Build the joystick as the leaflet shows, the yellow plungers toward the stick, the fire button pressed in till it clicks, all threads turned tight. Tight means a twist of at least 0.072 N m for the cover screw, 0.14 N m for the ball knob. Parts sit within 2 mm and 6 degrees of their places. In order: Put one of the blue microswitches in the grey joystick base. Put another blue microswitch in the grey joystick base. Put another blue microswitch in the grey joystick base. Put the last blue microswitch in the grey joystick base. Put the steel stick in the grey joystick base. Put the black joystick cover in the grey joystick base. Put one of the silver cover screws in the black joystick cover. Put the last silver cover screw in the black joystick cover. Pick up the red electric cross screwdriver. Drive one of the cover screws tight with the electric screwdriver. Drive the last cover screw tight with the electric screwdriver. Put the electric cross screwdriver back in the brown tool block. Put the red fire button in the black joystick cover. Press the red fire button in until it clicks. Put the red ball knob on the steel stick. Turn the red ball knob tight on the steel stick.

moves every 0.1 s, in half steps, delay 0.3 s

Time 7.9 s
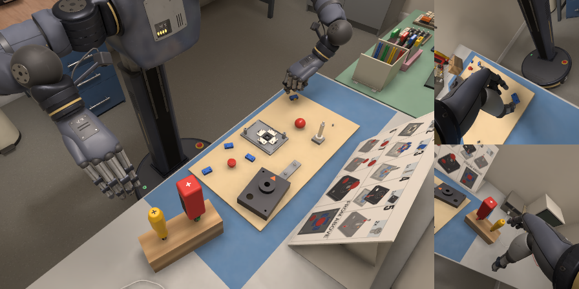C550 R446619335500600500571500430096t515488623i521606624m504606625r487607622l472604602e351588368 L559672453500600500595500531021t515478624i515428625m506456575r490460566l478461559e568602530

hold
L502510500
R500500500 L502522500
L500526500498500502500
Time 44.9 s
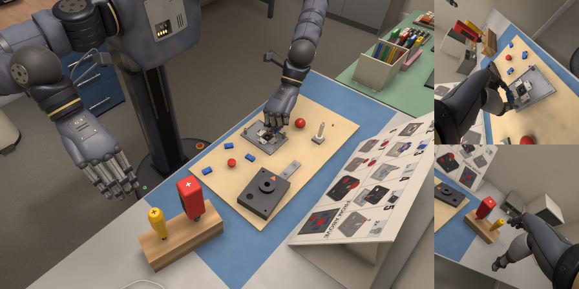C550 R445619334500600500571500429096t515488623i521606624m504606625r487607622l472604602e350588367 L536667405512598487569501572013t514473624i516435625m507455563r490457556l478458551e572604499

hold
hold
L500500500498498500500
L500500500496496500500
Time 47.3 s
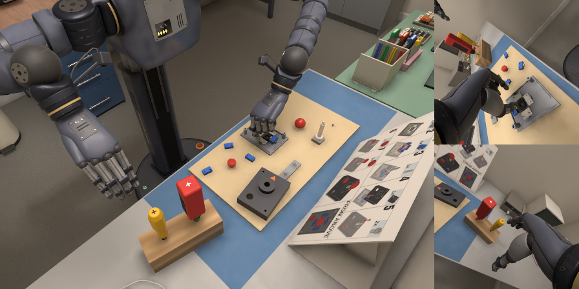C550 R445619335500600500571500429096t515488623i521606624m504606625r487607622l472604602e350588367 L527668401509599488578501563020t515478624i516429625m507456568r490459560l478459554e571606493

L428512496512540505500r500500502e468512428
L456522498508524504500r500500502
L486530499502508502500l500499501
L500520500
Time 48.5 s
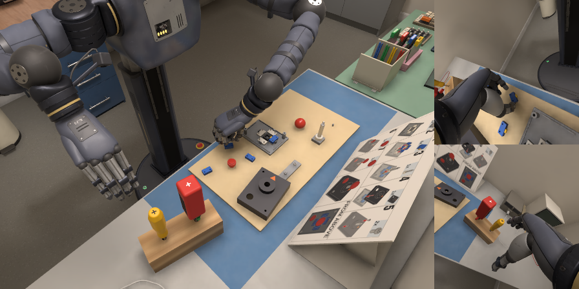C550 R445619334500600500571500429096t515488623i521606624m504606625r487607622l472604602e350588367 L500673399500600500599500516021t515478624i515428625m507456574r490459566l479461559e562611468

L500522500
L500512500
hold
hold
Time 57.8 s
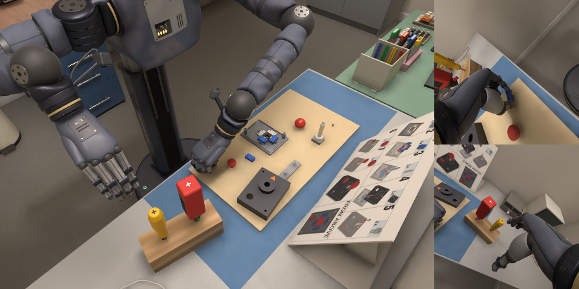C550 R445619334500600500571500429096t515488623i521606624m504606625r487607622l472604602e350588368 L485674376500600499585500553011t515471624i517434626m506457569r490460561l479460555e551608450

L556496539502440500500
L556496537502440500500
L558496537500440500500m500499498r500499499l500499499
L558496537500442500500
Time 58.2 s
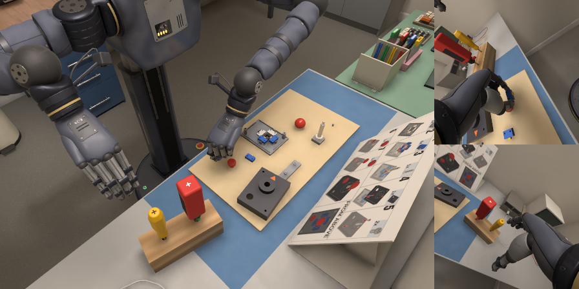C550 R445619335500600500571500429096t515488623i521606624m504606625r487607622l472604602e350588367 L496669383500600499558501581011t515471624i517434626m506457565r490459558l479460553e561599461

L558498537500442500500
L558498537500440498500t503480493i502522493m500499500r500499499l500499499
L556496537500440498500
L556496537500442500500
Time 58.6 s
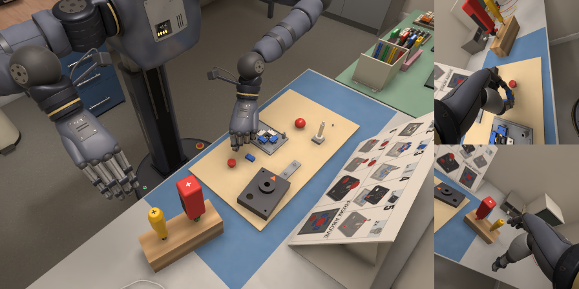C550 R445619334500600500571500429096t515488623i521606624m504606625r487607622l472604602e350588367 L509668392500600499517500599011t515471624i517434626m506456563r490458557l478459551e567603474

L556498537502442500500e507508528
L556498537502442500500e503504520
L554502537500444498500e501510518
L548508532500450498500e501512516
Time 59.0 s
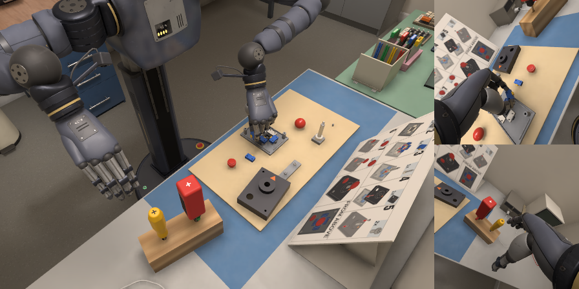C550 R445619334500600500571500429096t515488623i521606624m504606625r487607622l472604602e350588367 L522667401501600499471501596011t516471624i515434626m506455563r490458556l478458551e569608484

L531520520502468500500e498514506
L514532509502486500500e496516502
L502524502
hold
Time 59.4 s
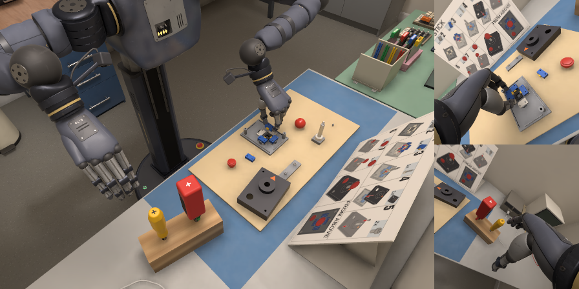C550 R445619335500600500571500429096t515488623i521606624m504606625r487607622l472604602e350588368 L533668409501600499435501576011t516471624i515434626m506455563r490458556l478458551e570610489

hold
hold
L500500502498502500500
L500502504498504500500
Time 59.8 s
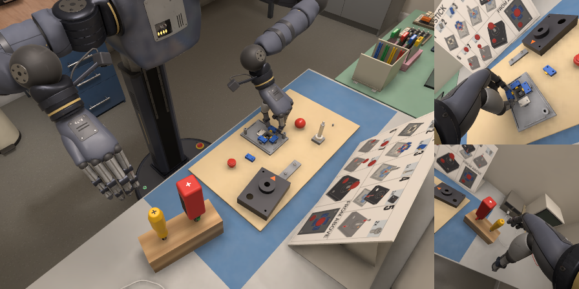C550 R445619334500600500571500429096t515488623i521606624m504606625r487607622l472604602e350588368 L535672410501600500430501571011t516471624i515434626m506455563r490458556l478458551e569612489

L502506504
L500510502
L500514500
L500512500
L500506500
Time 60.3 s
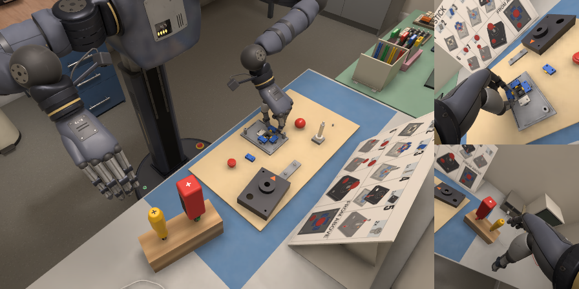C550 R445619335500600500571500429096t515488623i521606624m504606625r487607622l472604602e350588368 L535673410501600499431501573011t516471624i515434626m506455563r490458556l478458551e569612490

hold
hold
Lt500490497i501511497
Lt500501500i500501500
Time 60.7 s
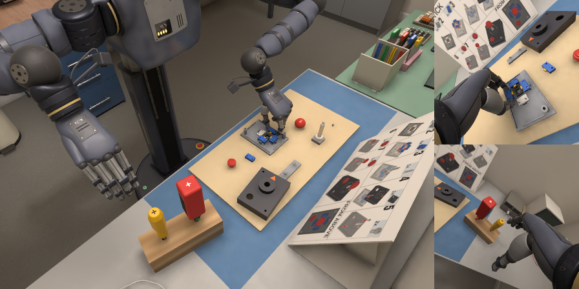C550 R445619334500600500571500429096t515488623i521606624m504606625r487607622l472604602e350588368 L535675410501600499431501573011t517471624i515434626m506455563r490458556l478458551e569614491

L500500500500498500500t500501500i500498500
Lt500502500i500497500
L500490502t500503500i500496500
L498476500t500505500i500496500m500501503r500501502l500501501
L494470492t499505500m500501507r500503503l501502505
L485470481m500502507r500502506l500501504
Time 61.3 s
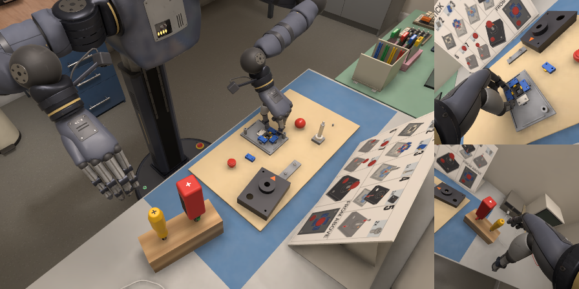C550 R445619335500600500571500429096t515488623i521606624m504606625r487607622l472604602e350588368 L535675410501600499431501572015t516473624i515432626m506455563r490458556l478458551e569614490

L468478460500496502500m500501507l501502504e487494441
L451490439500492502500m500500505r500500503l500501504e472506413
L443494429500490500500m500500502r500500502l501501504e461512402
L443496431502490500500m500500502r500500502l500499503e455512406
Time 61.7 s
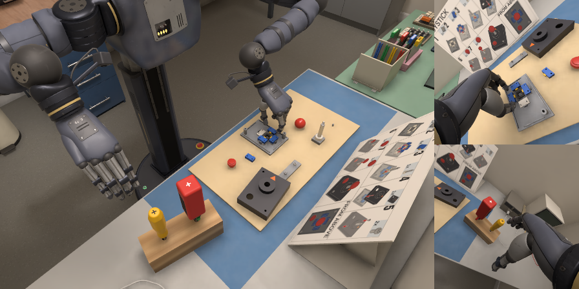C550 R445619335500600500571500429096t515488623i521606624m504606625r487607622l472604602e350588368 L534669408501600499431501572021t516478624i515427626m506456569r490460559l478460554e569612488

L449504439500492500500r500500502l500500502e454514422
L458514452500494500500r500500502l500500501e459516442
L477524473500496500500r500500502e474516469
L494528494
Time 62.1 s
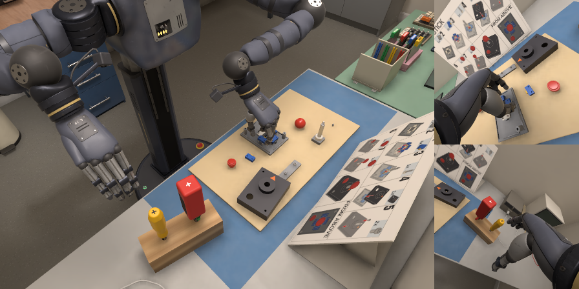C550 R445619334500600500571500429096t515488623i521606624m504606625r487607622l472604602e350588367 L522668394500600500426500567022t515478624i515427626m506457573r490460563l479461558e561614467

L500518500
hold
hold
L500500502
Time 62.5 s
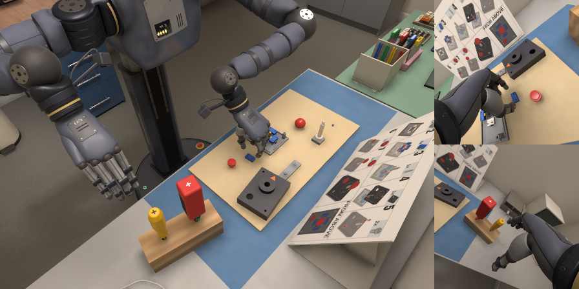C550 R445619334500600500571500429096t515488623i521606624m504606625r487607622l472604602e350588368 L516672387500600501424500565022t515479624i515427626m506457574r490460566l478461559e555617459

L502502502
L502512500
L500522498
L498526500
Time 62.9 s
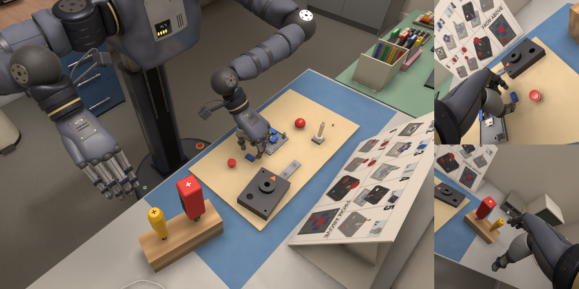C550 R445619334500600500571500429096t515488623i521606624m504606625r487607622l472604602e350588368 L516673387500600500424500565022t515479624i515427626m506457574r490460566l479461559e555617460

L500522500498500500500
L500512500
hold
Li500501499
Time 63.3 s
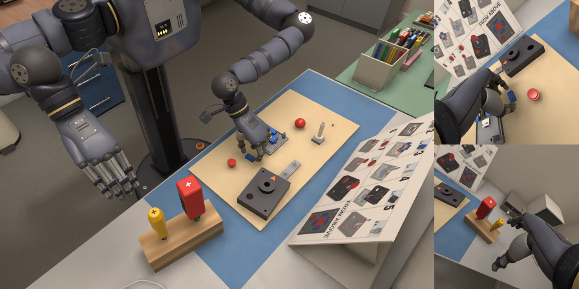C550 R445619335500600500571500429096t515488623i521606624m504606625r487607622l472604602e350588368 L517677387500600500424500565022t515479624i515427626m506457574r490460566l479461559e555620460

hold
Lt500496500i500506499
Li500504500
hold
Lt500496500i500503500
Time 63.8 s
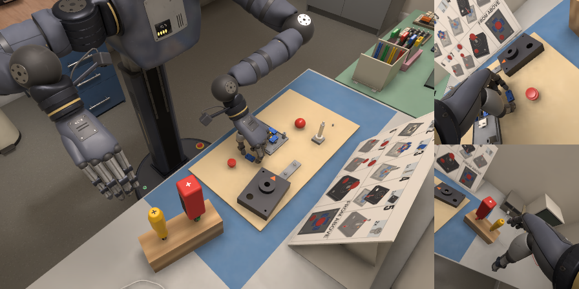C550 R445619334500600500571500429096t515488623i521606624m504606625r487607622l472604602e350588368 L516679387500600499424501565021t515478624i515428625m506457574r490460566l479461559e554621460

Lt500496500i500503500
Li500503500
Lt500495500i500503501
Lt500494500i500504501
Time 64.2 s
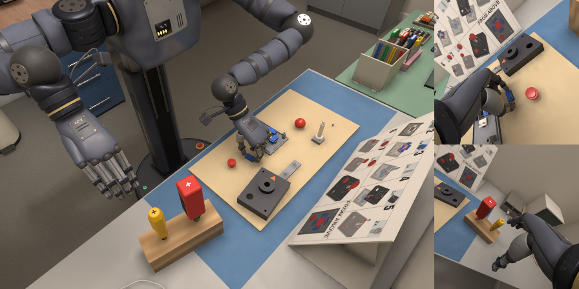C550 R445619335500600500571500429096t515488623i521606624m504606625r487607622l472604602e350588368 L516678387500600500424500565017t515476624i515432625m506457574r490460566l479461559e554621460

Lt500495499i500503499
Lt500488496i501510496m500499498r500499498l500500498
Lt502480493i503517493m500500497r500500497l501500497
Lt502478493i503519493m500500497
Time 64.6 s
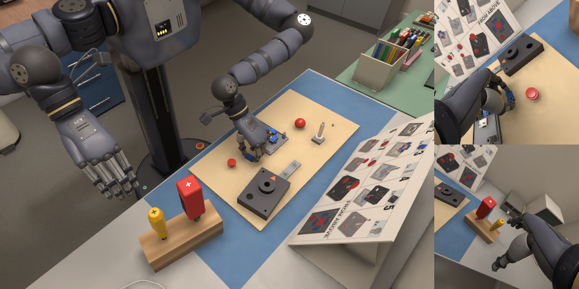C550 R445619335500600500571500429096t515488623i521606624m504606625r487607622l472604602e350588368 L516678387500600499424501565014t515474625i515434626m506457574r490460566l479461559e554621460

L500498500m500500497r500500497l501499497
L502478502500504500500m500500497r500500497
L504456506500512500500i503519494m500500497l500500498e518470507
L505454514500528502500m500500497r500500497l500500498e533460526
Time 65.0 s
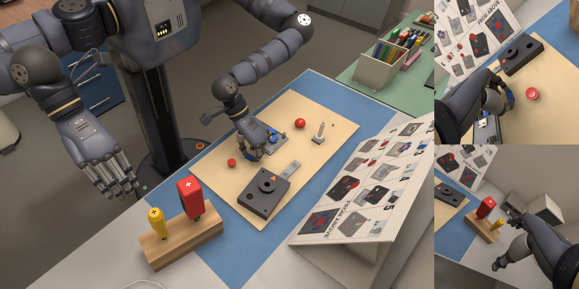C550 R445619335500600500571500429096t515488623i521606624m504606625r487607622l472604602e350588368 L516679387500600500424500565012t515473624i515435625m507457571r491460563l479461557e554621460

L509466522500546502500
L513480527500556500500m500500497r500499497l500499498
L515490529500558500500
L515496529500560502500m500500497r499499498l500499498e537468570
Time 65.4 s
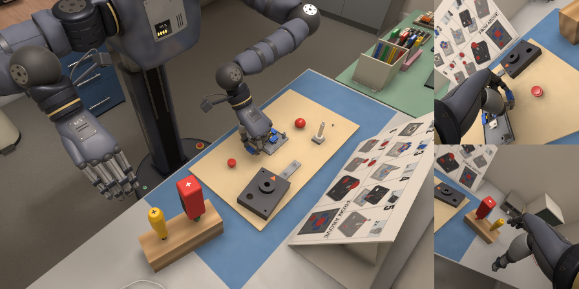C550 R445619334500600500571500429096t515488623i521606624m504606625r487607622l472604602e350588368 L517671389500600500435500576012t515472624i515435625m507456567r491460560l479460554e558615463

L515496529500560502500e533466570
L513496529500560500500e525464559
L512496531500560500500m500499499r500499499l500499499e521456553
L515494529500560502500
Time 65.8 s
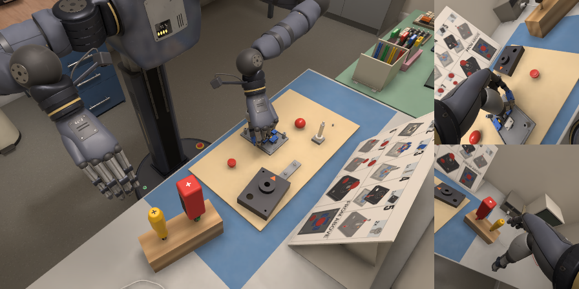C550 R445619335500600500571500429096t515488623i521606624m504606625r487607622l472604602e350588368 L520669395500600500469500595012t515472624i515435625m507456565r490459557l479460552e567608478

L515496529500560502500
L515496527500558500500
L513496527500556500500
L513500525500556500500
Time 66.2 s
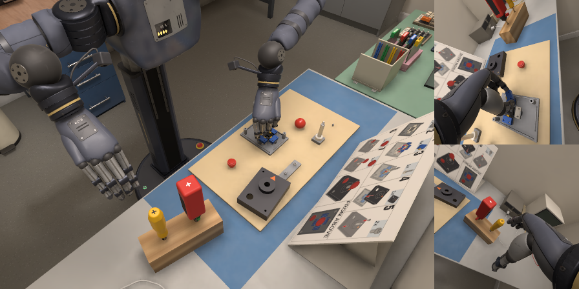C550 R445619335500600500571500429096t515488623i521606624m504606625r487607622l472604602e350588368 L523668402499600500521500598012t515472624i515435625m507455563r490458556l478458551e572599490

L513504525500554502500
L507516518500540502500
L501530510500520500500
L500524504500508500500
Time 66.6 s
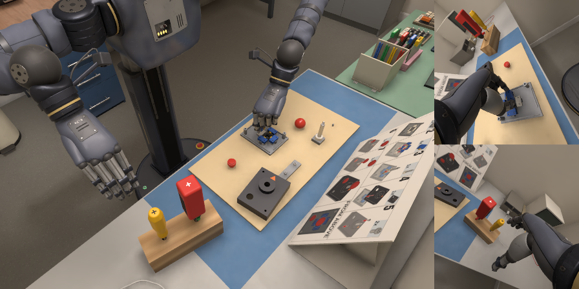C550 R445619335500600500571500429096t515488623i521606624m504606625r487607622l472604602e350588367 L526667408500600500559500580012t515472624i515435625m507455563r490458556l478458551e573593494

L500510502
hold
hold
hold
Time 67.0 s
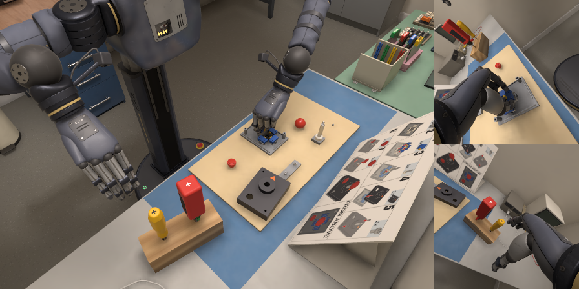C550 R445619334500600500571500429096t515488623i521606624m504606625r487607622l472604602e350588367 L527672410499600500570501571012t515472624i515435625m507455563r490458556l478458551e572597495

L498502500500502502500
L498508500
L498514500500500500500
L500514500
L500512500
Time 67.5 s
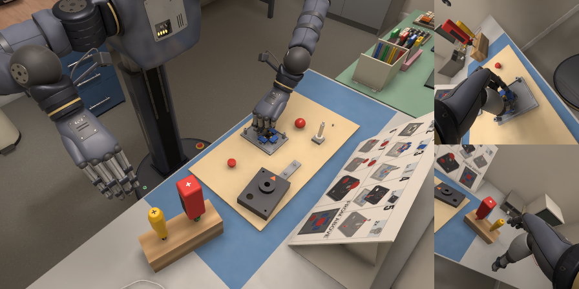C550 R445619335500600500571500429096t515488623i521606624m504606625r487607622l472604602e350588367 L527672410498600500571501571012t515472624i515435625m507455563r490458556l478458551e572598495

hold
L500502502
hold
hold
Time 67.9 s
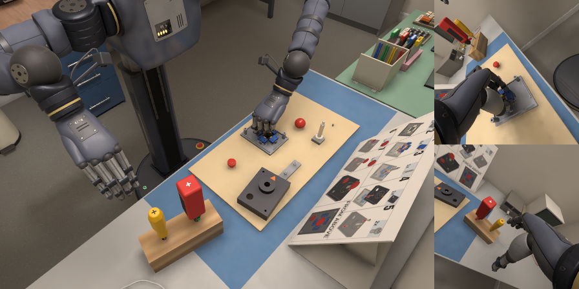C550 R445619335500600500571500429096t515488623i521606624m504606625r487607622l472604602e350588367 L527675410498600500571501571012t515472624i515435625m507455563r490458556l478458551e572599494

Lt501485496i502515495r500499500
Lt500495499i501505499
L500500500500498500500t500501500i500499500r500501500
L500498500t500502500i500498500r500501500
L500488500t500503500i500497500
L500476500t500504500i500496500
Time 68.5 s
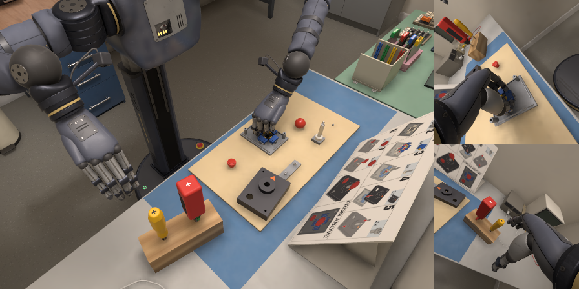C550 R445619334500600500571500429096t515488623i521606624m504606625r487607622l472604602e350588367 L527675410498600500571501571013t515473624i515435625m507455563r490457556l478458551e572600495

L500472500i500497500e502480502
L500476500i500497500m500501505r500501504l500501501
L500486500m500500506l500502505
Lm500500507r500501507l500502504
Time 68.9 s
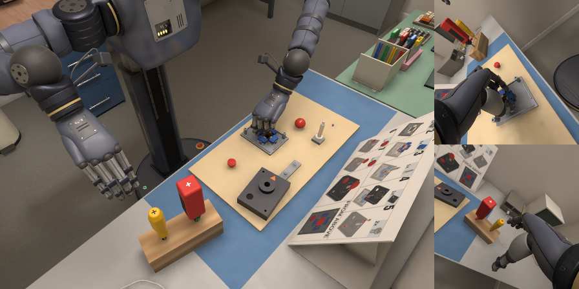C550 R445619334500600500571500429096t515488623i521606624m504606625r487607622l472604602e350588367 L527673410498600500570501571018t515476624i515431625m507455563r490458556l478458551e572598495

Lm499500506l501501506
Lm499501505r500500504
Lr500500501l500500501
Lt500504501i500495501m500500506l500500499
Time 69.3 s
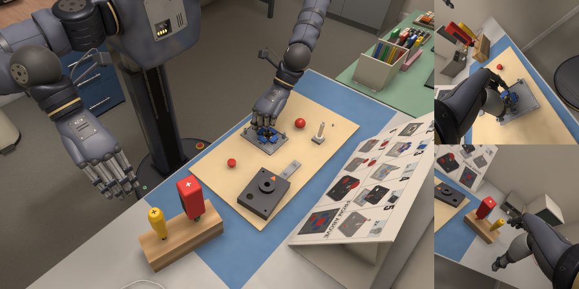C550 R445619335500600500571500429096t515488623i521606624m504606625r487607622l472604602e350588368 L527669410498600500570501571021t515478624i515428625m507456569r490460560l478460554e573596495

Lt500514502i501487502m499495523l500500499
Lt500525501i503477501m499472544r500500501l500500501
Lt500529498i506473498m499448545r500500502
Lt500521497i504482498m501447529l500500502
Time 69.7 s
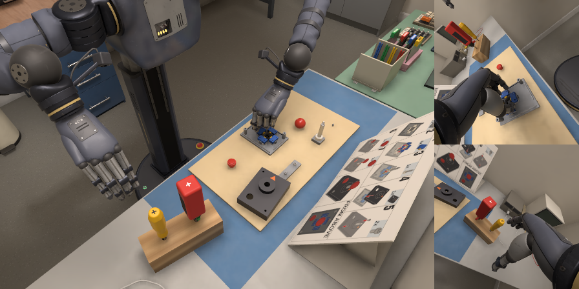C550 R445619335500600500571500429096t515488623i521606624m504606625r487607622l472604602e350588368 L527669410498600500570501571022t515479624i515427625m506457574r490460564l478460557e573596495

Li506489498m501461509
Lt500504499m501481500
Ll501500501
Lt500497501i501504501m500504500
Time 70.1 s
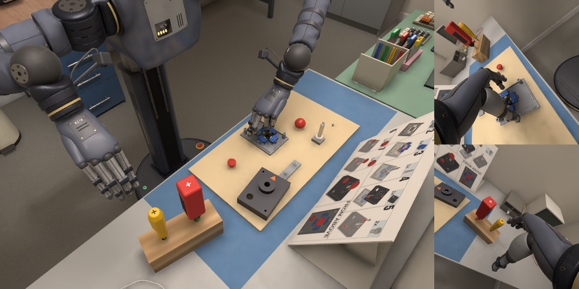C550 R445619335500600500571500429096t515488623i521606624m504606625r487607622l472604602e350588368 L527669410498600500570501571088t515508624i520398625m505412625r490460565l478461558e573596495

L506496500t500489501i500512500m500512500
L514494499t500489501i500511500m500512500
L520492497t500488500i500507499m500511500
L524490497t500490500i500508499m500512500
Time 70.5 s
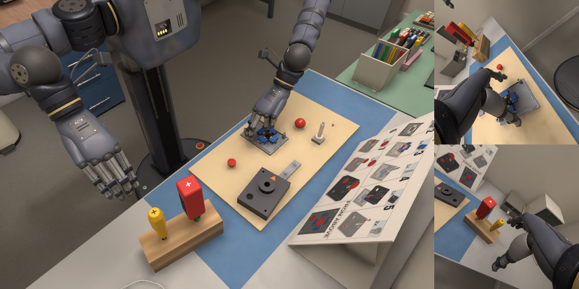C550 R445619335500600500571500429096t515488623i521606624m504606625r487607622l472604602e350588368 L527669410498600500570501571096t515511623i524397625m506395625r490460566l479461559e573596495

L532486496498500500500t500488500i500512500m500512500
L536484494t500487500i500512500m500512500
L540484494498500502500t500489500i500512500m501512500
L540484494t500490500i500512500m501512500
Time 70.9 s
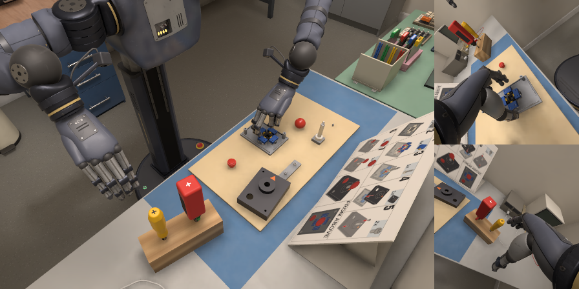C550 R445619335500600500571500429096t515488623i521606624m504606625r487607622l472604602e350588368 L531667409498600500570501571072t515497624i524409625m506411625r490460566l479461559e573596497

L542482494t500491500i500512500m500512500
L542482494t500491500i500505500m500505500
L540482494498500500500t500498500e500494500
Re500502500 L540482494t501495499i500504499m500504499e500492500
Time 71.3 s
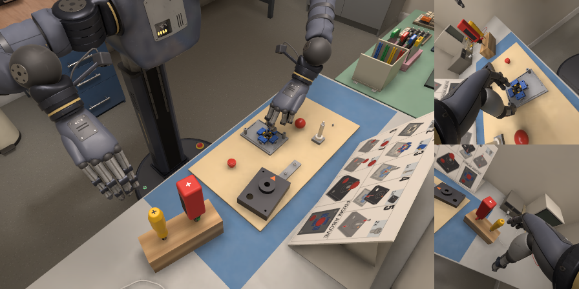C550 R445619335500600500571500429096t515488623i521606624m504606625r487607622l472604602e350588368 L538664408497600498570503571046t515484625i524423625m506424625r490460566l479461559e573596499

L542482494t500498500i500503500m500502500e500498496
L542484494500500502500t500495499m500503499e500500498
L542484494t501487497i499505499m500505498r500499498l500500498
L540482494498502500500t500498500i500501500m500501500r499500500l500501500
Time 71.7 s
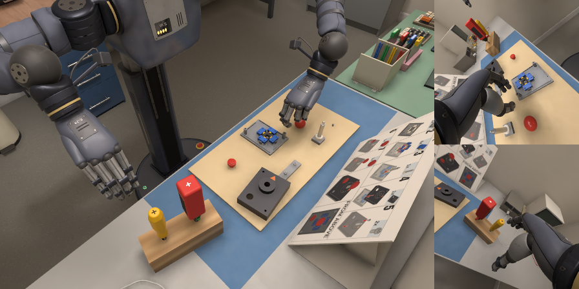C550 R445619334500600500571500429096t515488623i521606624m504606625r487607622l472604602e350587368 L549660407497600497570504571030t515476624i524431625m506432625r490460566l479461559e573595500

L540480494t500502501i500499500m500498501r500500501l500500501
L540484494
L540484494
L538486494500500502500
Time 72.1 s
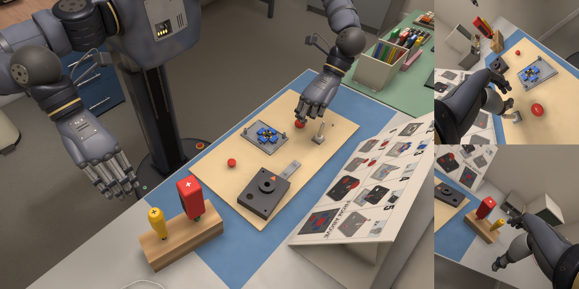C550 R445619335500600500571500429096t515488623i521606624m504606625r487607622l472604602e350588367 L557657406496600497570505571017t516468623i523436625m506437624r490459565l479461558e573595499

L530496496498500502500
L522508497
L514514499
L506518498
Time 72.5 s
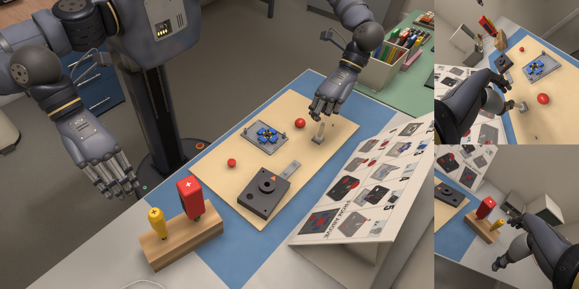C550 R445619335500600500571500429096t515488623i521606624m504606625r487607622l472604602e350588367 L566653405496600496571505570024t515472624i524434625m506434625r490460566l479461560e573595497

L500518500
L500512500
L500506500e500494500
hold
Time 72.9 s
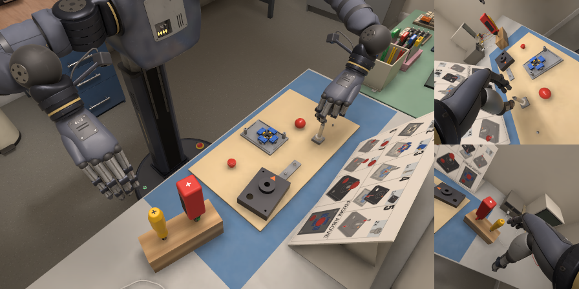C550 R445619335500600500571500429096t515488623i521606624m504606625r487607622l472604602e350588367 L570655404495600496571506570024t515473624i524434625m506434625r490460566l479461560e573597496

hold
L500516500
L500532500
L500538500
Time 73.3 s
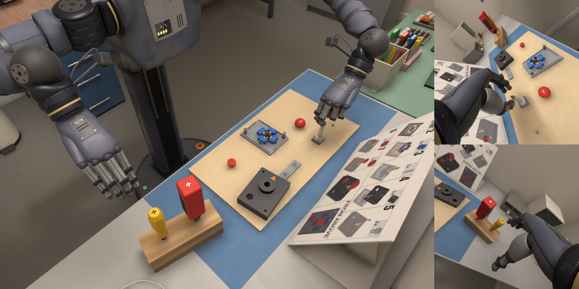C550 R445619335500600500571500429096t515488623i521606624m504606625r487607622l472604602e350588367 L570657404496600495571506570024t515473624i524434625m506434625r490460566l479461560e573597495

L500532500
L498518500
hold
hold
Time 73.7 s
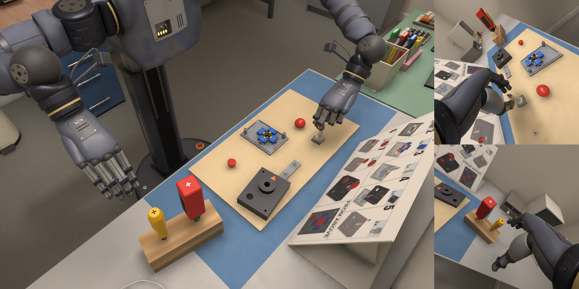C550 R445619335500600500571500429096t515488623i521606624m504606625r487607622l472604602e350588367 L570663404496600496571506570024t515473624i524434625m506434625r490460566l479461560e572600495

hold
Lt500495500i500504500m500504500
Lm500505500
Lt500495500i500504500m500505500
Lt500495500i500505500m500505500
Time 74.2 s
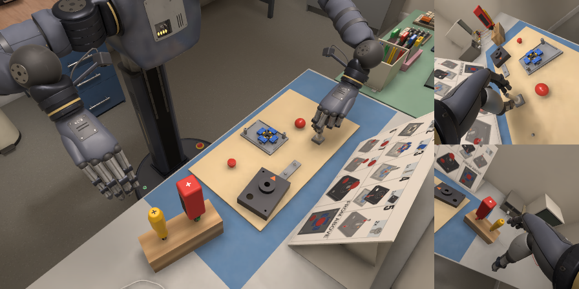C550 R445619335500600500571500429096t515488623i521606624m504606625r487607622l472604602e350588367 L570665404496600496571506570024t515473624i524434625m506434625r490460566l479461560e572601494

Lt500496500m500505500
Lt500496500i500505500m500505500
Lt500495500i500505500m500505500
Lt499500500i500505500m500503500
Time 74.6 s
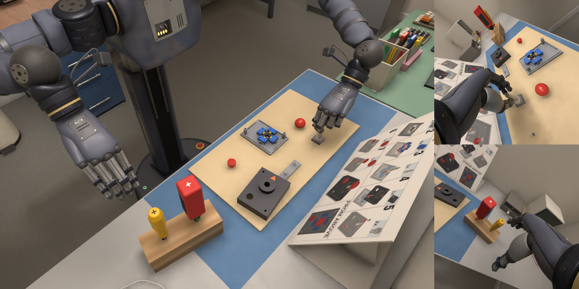C550 R445619335500600500571500429096t515488623i521606624m504606625r487607622l472604602e350588367 L570665404496600496571506570013t515467624i524439625m506439625r490460566l479461560e572601494

Li500505500m500500499
Lt500498499i500504500m500502499
Lt501490497i499501499m500504498r500500499l500500499
Lt502485496i499503498m499507498r500500497l500500497
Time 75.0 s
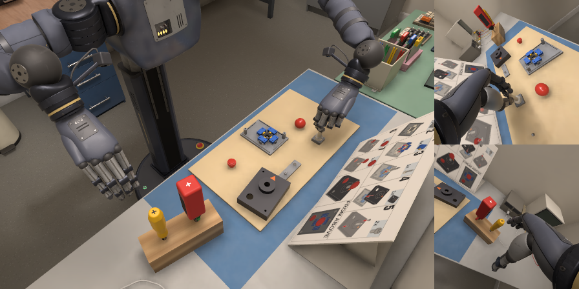C550 R445619335500600500571500429096t515488623i521606624m504606625r487607622l472604602e350588367 L570665404496600495571506570006t515465625i524444626m507443626r490460566l479461560e572601494

L500498500l501500497
L500490500t501488496r500500497
L500480500t500490497i499505498m500507497r500500497l501499498
L498466502l500500498
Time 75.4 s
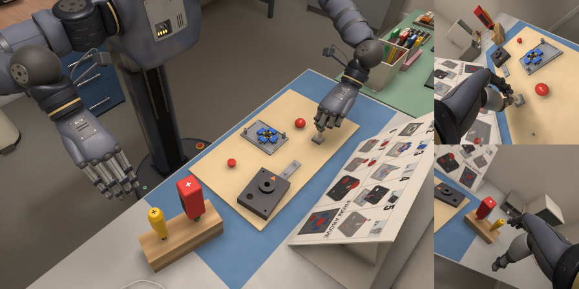C550 R445619335500600500571500429096t515488623i521606624m504606625r487607622l472604602e350588367 L570665404496600496571506570004t515463624i524445626m507444626r490460565l479461559e572601494

L490456501r500500497l500500498
L460464504500502504500t500488496m500508496r500500497l500500498e503480510
L426478506499504510500t501487495i498505498l500499498e503488510
L410488505499506514500t501485495i498506498m499509496r499499497l500499498e501496510
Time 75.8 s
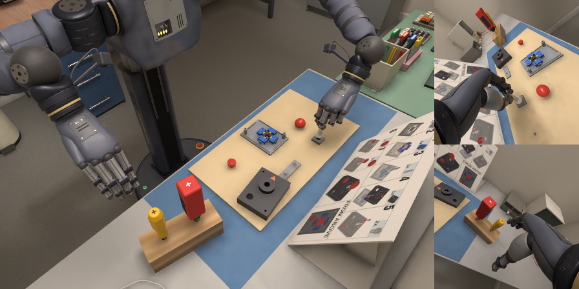C550 R445619334500600500571500429096t515488623i521606624m504606625r487607622l472604602e350588367 L570661404496600496571506570003t516462624i524446625m506444626r491460562l479460556e572599495

L406492507501506514500l500499498
L404494507499506514500l500499498
L408498507499506514500t500486495r500499499
L428508506499504510500
